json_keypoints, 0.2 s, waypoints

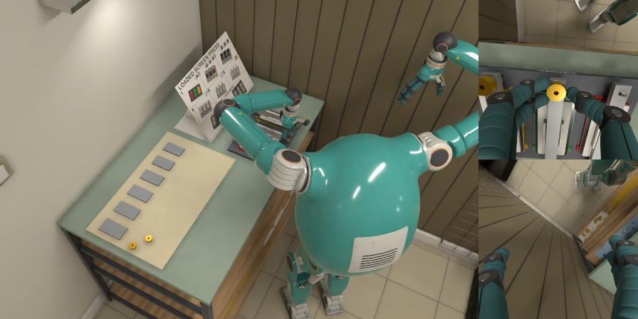R 267 -350 1153, 0 0 -100, 0 100 0, 126, tips 0 -75 146, 12 74 147, -12 74 147. L 431 80 860, 1 -1 -100, -77 64 -1, 21, tips 0 19 146, 12 -19 147, -12 -19 147. Base. Camera -711 571 2262, 60 -15 -79, -23 -97 0
{"right": {"points": [267.3, -349.8, 1272.7, 267.3, -422.9, 1152.8, 267.3, -276.8, 1152.7], "thumb": [0.0, -74.9, 145.6], "index": [11.5, 73.6, 146.7], "middle": [-11.5, 73.6, 146.7]}, "left": {"points": [430.6, 80.9, 980.0, 415.5, 93.0, 859.8, 447.1, 66.8, 860.2], "thumb": [0.0, 19.2, 145.6], "index": [11.5, -19.1, 147.0], "middle": [-11.5, -18.9, 146.7]}, "base": [0.0, 0.0, 0.000]}

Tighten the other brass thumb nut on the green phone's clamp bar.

{"right": {"points": [267.3, -350.0, 1273.0, 267.3, -423.1, 1153.1, 267.3, -277.0, 1153.0]}, "left": {"points": [430.4, 79.4, 980.0, 408.2, 83.9, 859.8, 455.0, 73.8, 860.3], "thumb": [0.0, 22.4, 145.6], "index": [11.5, -22.0, 146.9], "middle": [-11.5, -22.0, 146.7]}}
